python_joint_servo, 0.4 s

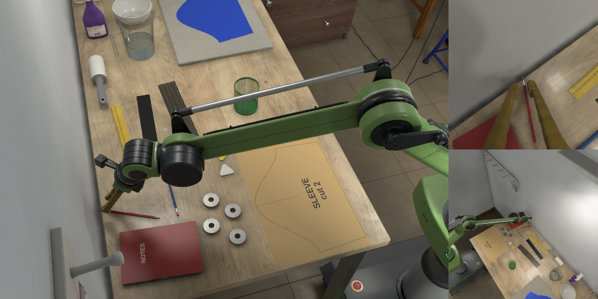R joints 15 52 108 -5 62 11, 1057 -293 54, 43 -19 -88, -42 -91 -1, 20. Torso joints 185. Camera 931 426 1163, -16 -58 -80, -96 27 0
arm.servo_j([0.265, 0.915, 1.888, -0.080, 1.078, 0.193])
arm.gripper.move(0.020)
torso.move(0.185)

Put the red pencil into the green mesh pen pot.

arm.servo_j([0.268, 0.979, 1.899, -0.078, 1.077, 0.188])
arm.gripper.move(0.016)
